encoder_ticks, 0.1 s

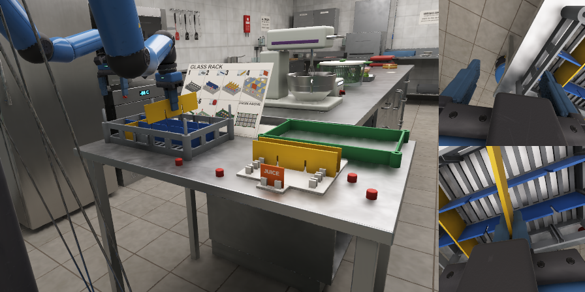R joints -14 13 91 -3 -101 37, 518 -115 133, 6 -3 -100, -40 -92 0, 8. L joints -2 28 76 0 -104 2, 600 199 171, 0 0 -100, 0 -100 0, 94. Torso joints 845. Base. Camera -433 -648 327, 89 34 -31, 34 -94 -5
1886,2201,3080,2018,898,2472,8,2028,2366,2910,2048,868,2069,94,845,0,0,2048

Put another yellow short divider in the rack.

1819,2251,3006,2019,920,2464,0,2028,2366,2910,2049,868,2069,94,845,0,0,2048
